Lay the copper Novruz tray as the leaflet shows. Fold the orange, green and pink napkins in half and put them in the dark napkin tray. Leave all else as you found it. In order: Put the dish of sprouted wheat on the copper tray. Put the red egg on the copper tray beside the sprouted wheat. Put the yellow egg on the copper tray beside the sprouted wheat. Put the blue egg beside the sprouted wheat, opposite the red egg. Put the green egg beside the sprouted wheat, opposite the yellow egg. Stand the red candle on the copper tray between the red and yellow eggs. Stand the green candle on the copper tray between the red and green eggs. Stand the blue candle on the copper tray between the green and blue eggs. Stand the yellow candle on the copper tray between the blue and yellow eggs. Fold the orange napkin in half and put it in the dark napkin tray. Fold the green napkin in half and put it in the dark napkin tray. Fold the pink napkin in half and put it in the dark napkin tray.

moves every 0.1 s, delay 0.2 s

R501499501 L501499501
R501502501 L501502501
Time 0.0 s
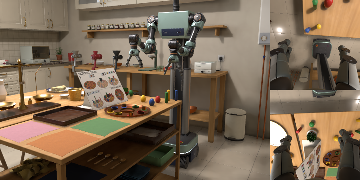C510 R493553816500600500586500449126t500425646i512574647m488574647e530519883 L573566779500600500414500551126t500575645i512426647m488426647e614524845

R501508501e499508499 L501508501e500508498
R501517501e499517499 L501517501e500517499
R500523501e499522500 L500523501e500522499
R500525501e499522500 L500525500e500521499
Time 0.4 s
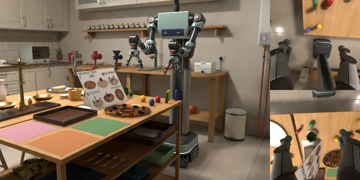C510 R493556816500600500586500449126t500425646i512574647m488574647e530520883 L574569779500600500414500551126t500575645i512426647m488426647e615525845

R500523501e499521500 L500523501e500521499
R501520501e499520499 L501520501e500520499
R501516501e499519498 L501516501e499520499
R501510501e499516497 L501510501e498517498
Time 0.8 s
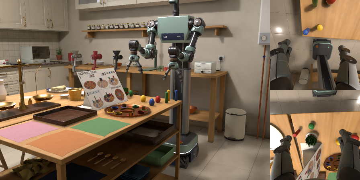C510 R493567816500600500586500449126t500425646i512574647m488574647e530530883 L573580779500600500414500551126t500575645i512426647m488426647e615535845

hold
hold
hold
hold
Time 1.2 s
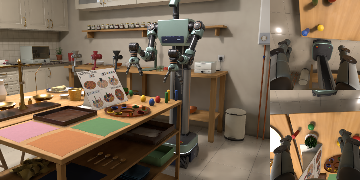C510 R493571816500600500586500449126t500425646i512574647m488574647e530536883 L574583779500600500414500551126t500575645i512426647m488426647e614542845

hold
R498502500499500501500
R496505498497500502500
R492511495495500503500t500504501i500497501m500497501
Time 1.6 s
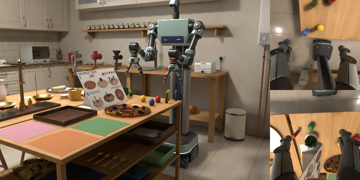C510 R493571816500600500586500449126t500425646i512574647m488574647e530536883 L574583779500600500414500551126t500575645i512426647m488426647e614542845

R489516492493500504500t500503500i500497500m500497500
R485521491492500505500t500504501i500496501m500496501
R483524489490500506500t500501499i500499499m500499499
R482525488489500506500t500503501i500498501m500498501
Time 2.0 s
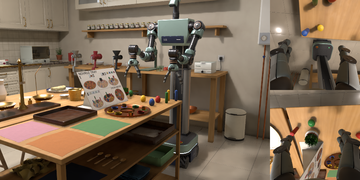C510 R489577813495600492586500449125t500428646i512571647m488571647e529537885 L574584779500600500414500551126t500575645i512426647m488426647e614542845

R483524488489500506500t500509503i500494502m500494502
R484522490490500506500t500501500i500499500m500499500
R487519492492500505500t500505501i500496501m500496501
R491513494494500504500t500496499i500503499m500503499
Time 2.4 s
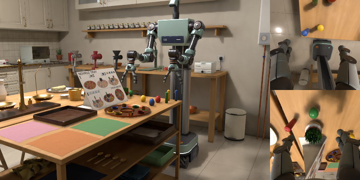C510 R481588807487597478586500449116t500434648i512567648m488567648e527540889 L573583779500600500414500551126t500575645i512426647m488426647e614542845

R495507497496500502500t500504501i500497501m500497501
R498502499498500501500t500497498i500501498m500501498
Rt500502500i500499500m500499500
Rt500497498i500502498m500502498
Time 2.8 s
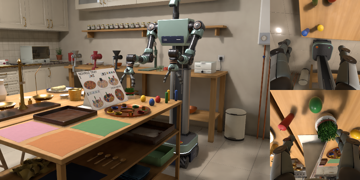C510 R477593805483594471586500449114t500435648i512566648m488566648e526540892 L574584779500600500414500551126t500575645i512426647m488426647e614542845

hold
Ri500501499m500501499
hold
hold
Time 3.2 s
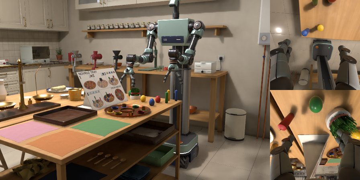C510 R477593805483594471586500449118t500432646i512567647m488567647e526540892 L574584779500600500414500551126t500575645i512426647m488426647e614542845

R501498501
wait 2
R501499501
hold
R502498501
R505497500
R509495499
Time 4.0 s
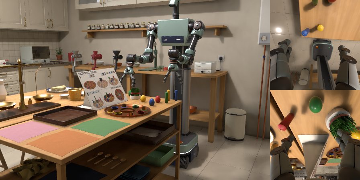C510 R477593805483594471586500449118t500432646i512567647m488567647e526541892 L573584779500600500414500551126t500575645i512426647m488426647e614542845

R514492498
R520491497500499500500
R525492495500498500500
R521495496500498500500
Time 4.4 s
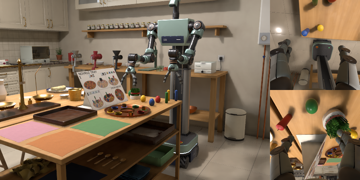C510 R482591804483594470586500449118t500432646i512567647m488567647e529541891 L573584779500600500414500551126t500575645i512426647m488426647e614542845

R511497498
hold
hold
hold
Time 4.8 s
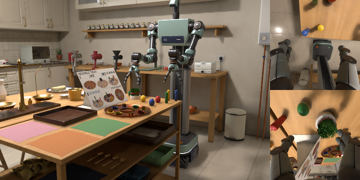C510 R489589802483594470587500451118t500432646i512567647m488567647e535541890 L574584779500600500414500551126t500575645i512426647m488426647e614542845

hold
R501499501
B500504500
B500516500
B500528500
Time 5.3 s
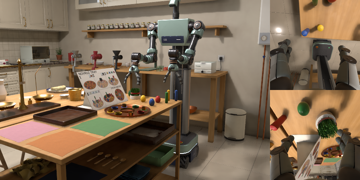C510 R488589802483594470587500451118t500432646i512567647m488567647e535541890 L574584779500600500414500551126t500575645i512426647m488426647e614542845

B500533499
B500526499
hold
hold
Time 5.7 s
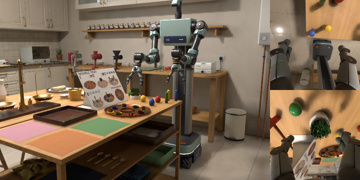C510 R496589798484594470587500451118t500432646i512567647m488567647e544541885 L581583774500600500414500551126t500575645i512426647m488426647e623542840

hold
hold
hold
hold
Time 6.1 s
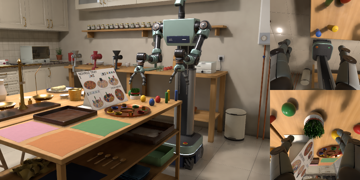C510 R499589796483594470587500451118t500432646i512567647m488567647e546541884 L584583773500600500414500551126t500575645i512426647m488426647e625542839

hold
hold
hold
hold
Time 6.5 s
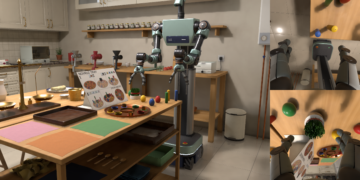C510 R500589796483594470587500451118t500432646i512567647m488567647e546541884 L585584772500600500414500551126t500575645i512426647m488426647e625542839

R500501502500499500500
R501504502500497500500
R501510503501494500500
R499515504501492499500
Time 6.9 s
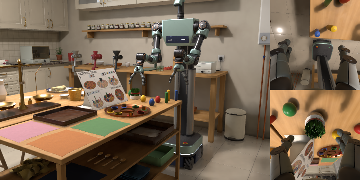C510 R499589796484594470588500452118t500432646i512567647m488567647e546541884 L584583773500600500414500551126t500575645i512426647m488426647e625542839

R498518502501493499500
R498521500500495500500t500502500i500499500m500499500
R498521497500497500500t500501500
R498521495
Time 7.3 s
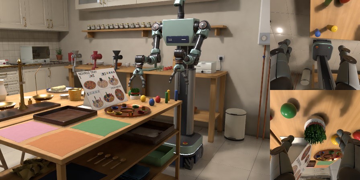C510 R499596797487595470592500460118t500432646i512567647m488567647e543541885 L584584772500600500414500551126t500575645i512426647m488426647e625542839

R498520493t500504501i500497501m500497501
R498521493t500501500i500498500m500498500
R498519494t500502501i500497501m500497501
R498515496t500506501i500495501m500495501
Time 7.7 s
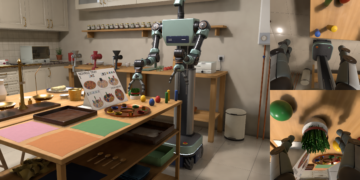C510 R497606795488595470593500463115t500434646i512566647m488566647e540540883 L584584772500600500414500551126t500575645i512426647m488426647e625542839

R499510497t500501500i500499500m500499500
R500506499t500503500i500498500m500498500
R500502500t500496499i500503499m500503499
hold
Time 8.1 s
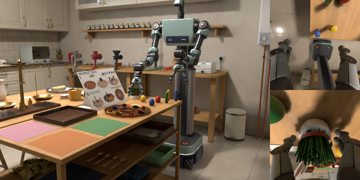C510 R497613792488595470593500463106t500438647i512561648m488561648e538537879 L584584772500600500414500551126t500575645i512426647m488426647e625542839

hold
hold
Rt500510500i500492500m500492500
Rt500513500i500488500m500488500
Ri500488500m500488500
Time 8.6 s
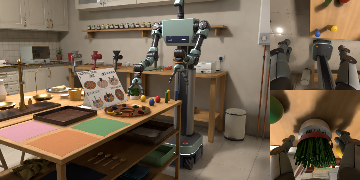C510 R496614792488595470593500463112t500435646i512564647m488564647e537537879 L584584772500600500414500551126t500575645i512426647m488426647e625542839

Rt500506500i500489500m500489500
Ri500495500m500495500
Rt500497500i500495500m500501500
Rt500499500i500497500m500496500
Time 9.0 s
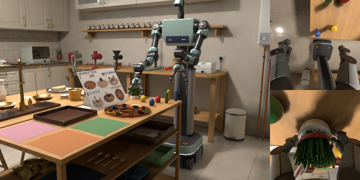C510 R496614792488595470593500463087t500447646i512551647m488551647e537537879 L584584772500600500414500551126t500575645i512426647m488426647e625542839

Rt500506501i500493500m500491500
Rt500513501i500488500m500487500
hold
Rt500517499i500485499m500485499
Ri500485499m500485499
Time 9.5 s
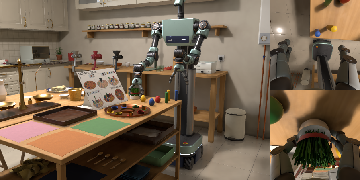C510 R496614792488595470593500463083t500447646i512547647m488547647e537537879 L584584772500600500414500551126t500575645i512426647m488426647e625542839

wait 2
R500495501
R500490501
R501483501
R501476501
R501469502
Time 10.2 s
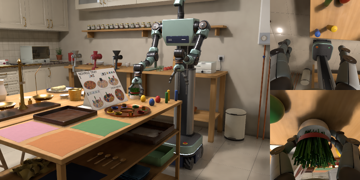C510 R496612792488595470593500463083t500447646i512546647m488547647e537537879 L584584772500600500414500551126t500575645i512426647m488426647e625542839

R500467504
R500466506
R499467507
R499466507
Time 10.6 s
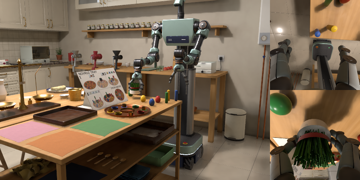C510 R496601793488595470593500463083t500447646i512546647m488547647e540539881 L584584772500600500414500551126t500575645i512426647m488426647e625542839

R499467507
R499471507
R499474506
R500481505
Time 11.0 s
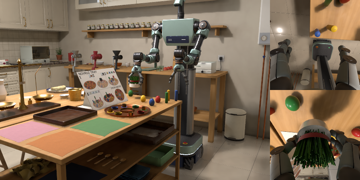C510 R496587796488595470593500463083t500447646i512546647m488547647e541540883 L584584772500600500414500551126t500575645i512426647m488426647e625542839

R500487503
hold
hold
hold
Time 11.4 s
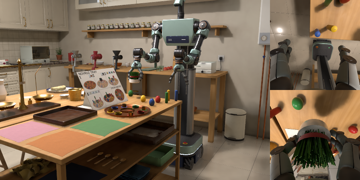C510 R495579797488595470593500463083t500447646i512546647m488547647e540540883 L584584772500600500414500551126t500575645i512426647m488426647e625542839

B500502500
B502507500
B504515500
B506524500
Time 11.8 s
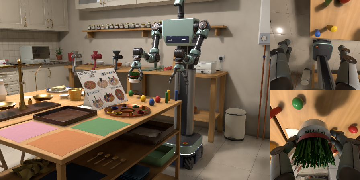C510 R495579797488595470593500463083t500447646i512546647m488547647e541540883 L584584772500600500414500551126t500575645i512426647m488426647e625542839

B508532500
R504497498 B510539500
B512545500
B513550499
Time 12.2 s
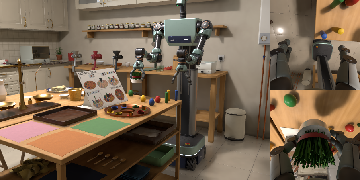C510 R502579791489595470593499463083t500447646i512546647m488547647e547540876 L590583766500600500414500551126t500575645i512426647m488426647e632542832

B514555499
B515559499
B516564500
B516567500
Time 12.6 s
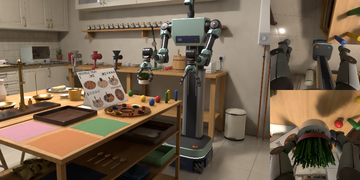C510 R517579775488595470593500463083t500447646i512546647m488547647e563540861 L606584750500600500414500551126t500575645i512426647m488426647e647542816

B517569500
B518569499
B517568499
B517567500
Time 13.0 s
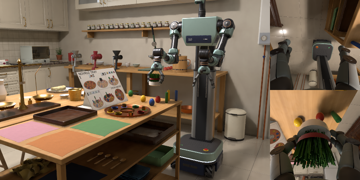C510 R538579754488595470593500463083t500447646i512546647m488547647e584540840 L627583729500600500414500551126t500575645i512426647m488426647e669542796

B517567500
B516563499
B515560499
B514555500
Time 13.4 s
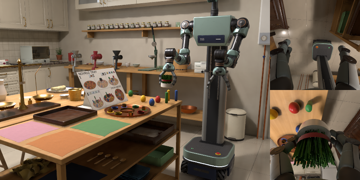C510 R559579733488595470593500462083t500447646i512546647m488547647e605540819 L648583708500600500414500551126t500575645i512426647m488426647e690542774

B513549500
B511543500
B509535499
B507529499
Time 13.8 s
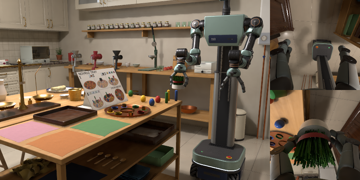C510 R577579715488595470593500462083t500447646i512546647m488547647e623540801 L666584690500600500414500551126t500575645i512426647m488426647e707542757

B505521500
B503513500
B502505500
B504501499
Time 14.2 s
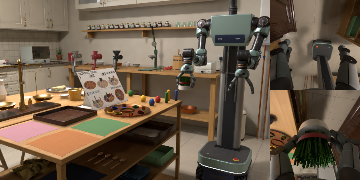C510 R587579706488595470593500462083t500447646i512546647m488547647e632540792 L675584681500600500414500551126t500575645i512426647m488426647e716542747

B510502497
B518503494
B526505492
B532506490
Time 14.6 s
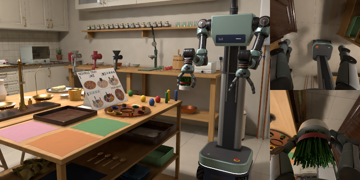C510 R586578705488595470592500462083t500447646i512546647m488547647e632540789 L675583679500600500414500552126t500575645i512426647m488426647e716542745

B539507488
B544508486
B550509484
B554509482
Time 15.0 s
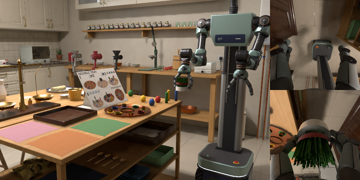C510 R578579695487595471591500459083t500447646i512546647m488547647e626540779 L666584666500600500416500554126t500575645i512426647m488426647e709541731

B557510482
B560511481
B563511480
B564510479
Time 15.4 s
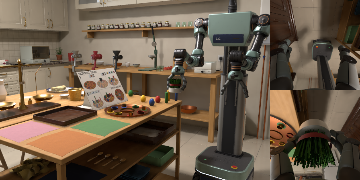C510 R564579680486595471589500454083t500447646i512546647m488547647e616540761 L650584647500600500419500559126t500575645i512426647m488426647e697542709

B566511479
B564511480
R501498502 B564511480
B560510481
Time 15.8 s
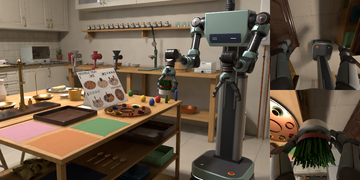C510 R545579663484595472586500449083t500447646i512546647m488547647e603540741 L629584625500600500423500563126t500575645i512426647m488426647e680542684

B556510482
B553509483
B548508485
B544508486
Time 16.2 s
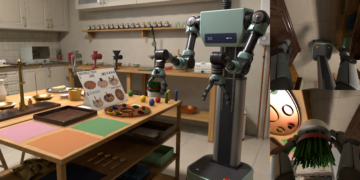C510 R527579647482595473583500444083t500447646i512546647m488547647e589540722 L609584604500600500426500568126t500575645i512426647m488426647e663542661

B536507488
B530505490
B524504493
B516503495
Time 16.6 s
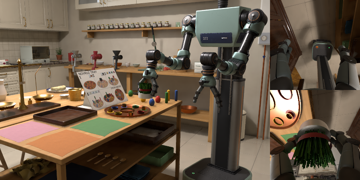C510 R513579637481595474581500441083t500447646i512546647m488547647e579540709 L593584591500600500429500571126t500575645i512426647m488426647e649542645

B508502497
hold
hold
hold
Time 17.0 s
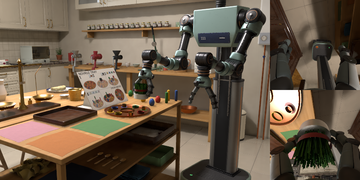C510 R507579633481595474580500439083t500447646i512546647m488547647e574540704 L586584586500600500431500572126t500575645i512426647m488426647e644542639

hold
hold
hold
hold
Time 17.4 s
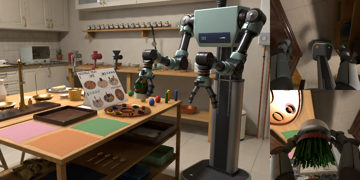C510 R508579634481595474580500439083t500447646i512546647m488547647e574540704 L587583586500600500431500572126t500575645i512426647m488426647e644542639

hold
hold
hold
R499499504500501500500
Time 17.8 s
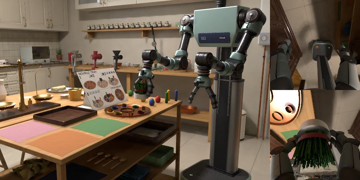C510 R508579634481595474580500439083t500447646i512546647m488547647e574540704 L587584586500600500431500572126t500575645i512426647m488426647e644542639

R497501508
R495503516500503500500
R492504523500504500500
R489505528500505500500
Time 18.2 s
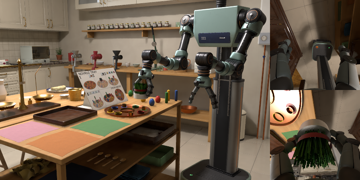C510 R507579635481595474579500439083t500447646i512546647m488547647e574540705 L587584586500600500431500572126t500575645i512426647m488426647e644542639

R487506531500506500500
R487507533500506500500
R486507533500506501500
R487507532500506501500
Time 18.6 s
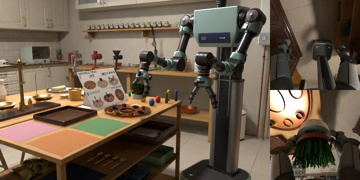C510 R502582646479595476574500433083t500447646i512546647m488547647e571543714 L587583586500600500431500572126t500575645i512426647m488426647e644542639

R487507532500507500500
R487507532500507500500
R487507532500506500500
R487506533500506500500
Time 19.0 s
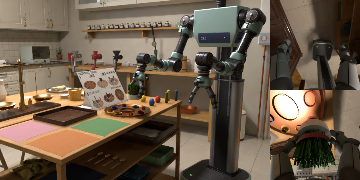C510 R496586660476595478567500426083t500447646i512546647m488547647e567544727 L587584586500600500431500572126t500575645i512426647m488426647e644542639

R488507532500506500500
R488510531500506501500
R489515529500506500500
R491522523500504500500
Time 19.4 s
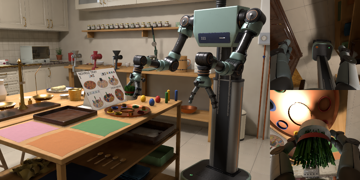C510 R489589674474595480560500420083t500447646i512546647m488547647e563543739 L587584586500600500431500572126t500575645i512426647m488426647e644542639

R495527516
R498528511
R499524508
R500517505
